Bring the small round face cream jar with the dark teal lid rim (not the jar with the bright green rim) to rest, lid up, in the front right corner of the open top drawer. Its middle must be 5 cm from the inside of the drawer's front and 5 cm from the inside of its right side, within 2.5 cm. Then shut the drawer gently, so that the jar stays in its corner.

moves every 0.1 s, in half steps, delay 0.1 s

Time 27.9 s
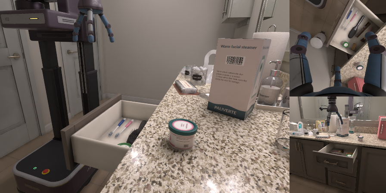C519 R451500412500600500595500470142t500418647i571541647m429541647e432438429

hold
R500504500
R500512500e500512500
R500526500e500526500
R500542500e500540500
R500556500e500550500
R500568500e500556500
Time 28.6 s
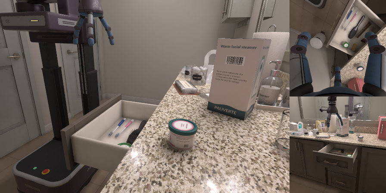C519 R451505412500600500595500470142t500418647i571541647m429541647e432444429

R500570500e500556500
R500570500e500556500
R500568500e500556500
R500570500e500556500
R500568500e500556500
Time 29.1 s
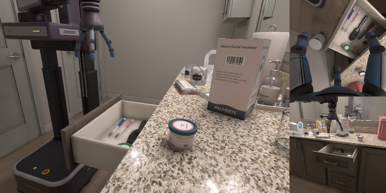C519 R451517412500600500595500470142t500418647i571541647m429541647e432457429

R498568500e500556500
R498568500e500556500
R500570500e500556500
R500568500e500556500
R500568500e500556500
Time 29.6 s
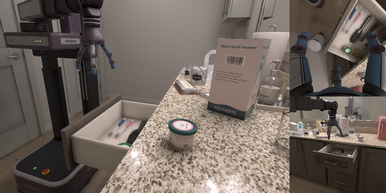C519 R451529412500600500595500470142t500418647i571541647m429541647e432467429

R500562500e500556500
R500550500e500550500
R500532500e500534500
hold
hold
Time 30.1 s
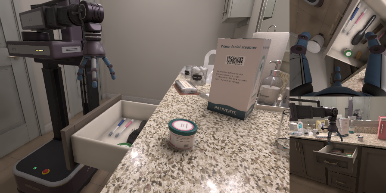C519 R451540412500600500595500470142t500418647i571541647m429541647e432479429

hold
R507500491t500503500i498499500m502499500
R519500481498504498500t500508500i493496500m507496500
R539500459496506498500t500512500i490494500m510494500
R556500440496510496500t500510500i491495500m509495500
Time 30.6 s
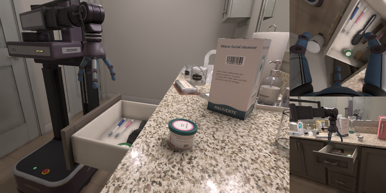C519 R453540410500600499595499468135t500424647i566538647m435538647e434479426

R574500422494512496500t500508500i491495500m509495500
R585500409494514496500t500506500i491495500m509495500
R593500403492516497500t500505500i491495500m509495500
R595500401492516497500t500505500i497498500m503498500
R597498400492516495500t500507500i497498500m503498500
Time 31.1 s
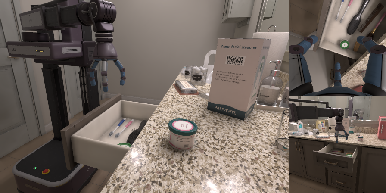C519 R468540395502600495592496461107t500436647i552530647m448530647e447479414

R597498400492516495500t500499500i496498500m504498500
R595498401492516495500t500511500i479488498m521488498
R595498401490516497500t500501500i499499500m501499500
R595498401490516497500t500502500i501500500m499500500
R597496400490516497500t500499499i509505500m491505500
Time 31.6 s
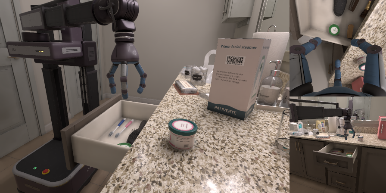C519 R490540371504599488586490449086t500444647i542524647m458524647e471479393

R597496400492516497500
R597496400492516497500
R595496403492514497500
R593496405490514497500
R582496414492512499500
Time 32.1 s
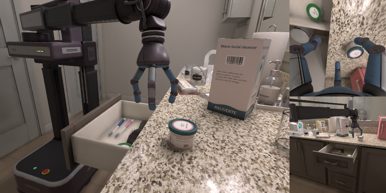C519 R511539349504598481579485440095t500444646i548528647m452528647e492479375

R569496429492512499500
R548496450
R530498468496506498500
R515498485
hold
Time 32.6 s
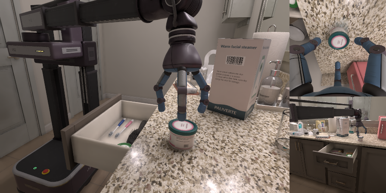C519 R523539337504597477575482436095t500444646i548528647m452528647e502479367

hold
hold
R500500500
R500510500e500510500
R500526500e500526498
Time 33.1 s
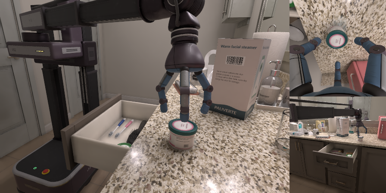C519 R524538336504597476574481435095t500444646i548528647m452528647e503479367

R500546500e500542498
R500560500e502552496
R500566500e502556494
R498564500e502556496
R498556500e500556500
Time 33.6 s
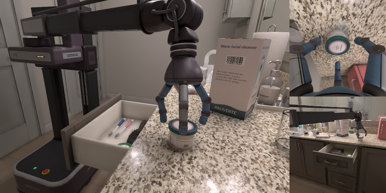C519 R524548336504597477574482435095t500444646i548528647m452528647e503490366

R500540500e500542502
R500522500
hold
hold
hold
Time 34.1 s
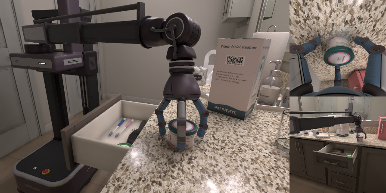C519 R524555336504597476574481436095t500444646i548528647m452528647e502495367

Rt500507500i495497500m505497500
Rt500512500i490495500m510495500
Rt500512500i490494500m510494500
Rt500511500i490494500m510494500
Rt500510500i490494500m510494500
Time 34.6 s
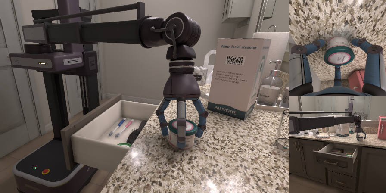C519 R524555336504597476574481436073t500457646i539523647m461523647e502495367

Rt500502499i496498499m504498499
Rt500507498i490494497m510494497
Rt500513497i483490495m516491495
Rt500517496i480488494m518490494
hold
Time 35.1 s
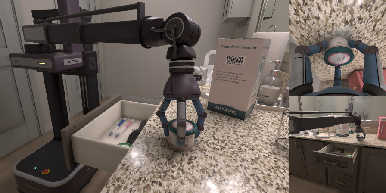C519 R524555336504597476574481436057t500463646i532519646m469517645e502495367

hold
Ri482487493
hold
hold
R500494500
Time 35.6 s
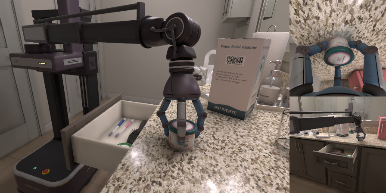C519 R524555336504597476574481436057t500464646i532519646m470517645e502495367

R500482500e500482500
R500468500e500468500
R500460500e500462500
R498466500e500468500
hold
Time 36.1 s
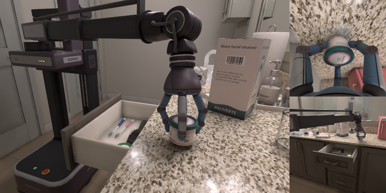C519 R524550336504597476574481436056t500463646i532519646m470517645e503490367

hold
Ri482486493
R500500500
hold
hold
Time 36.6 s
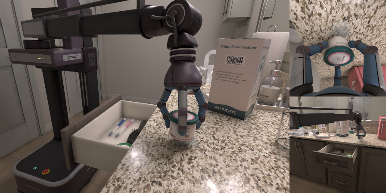C519 R524549336504597476574481436056t500463646i533519646m470517645e502489367

R490498507500502500500
R477498516500506500500
R454498534500514500500
R434500549500520500500
R413500563500526500500
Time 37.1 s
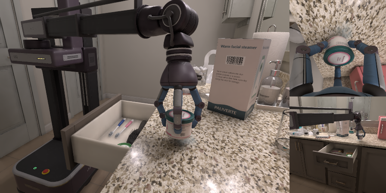C519 R519548339503597476571481432056t500463646i533519646m470517645e497489371

R397500574500530500500
R390498579500532500500
R388498581500534500500
R388498579500534500500
R388500579500534502500
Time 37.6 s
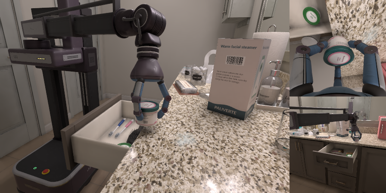C519 R497548355498597476554481418056t500463646i533519646m470517645e477489388

R388500579500532502500i483486493m515490494
R390500581500532500500
R390500581500532500500
R392500578502532500500
R403500570502530500500
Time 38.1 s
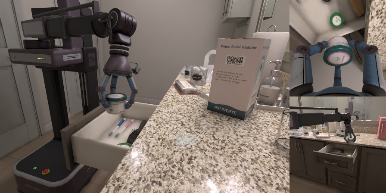C519 R473548372492597477532481407056t500463646i533518646m470517645e457489404

R420500556500524500500
R443500540500518502500
R464500527
R483500513500506500500
R492500505500502500500
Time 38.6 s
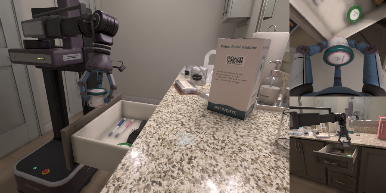C519 R458548383488597479518481403056t500463646i533518646m470517645e447489412

hold
Rt500516495m514490495
hold
hold
R500506502e500506502
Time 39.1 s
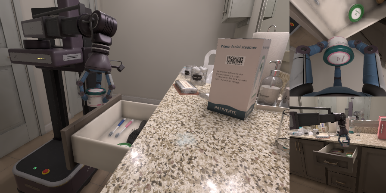C519 R458548383488597479517481403056t500463646i533518646m470517645e446489412

R500516502e500516502
R500528500e500530502
R500542500e500540500
R500554500e500550498
R500566500e498556496
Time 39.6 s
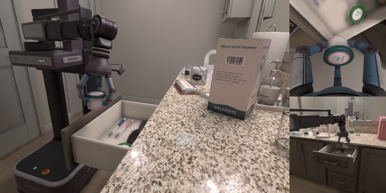C519 R458554383488597479517481403056t500463646i533518646m470517645e446495412

R500568500e498556496
R500568500e498556496
R500566500e498556498
R500566500e500556500
R500568500e498556500
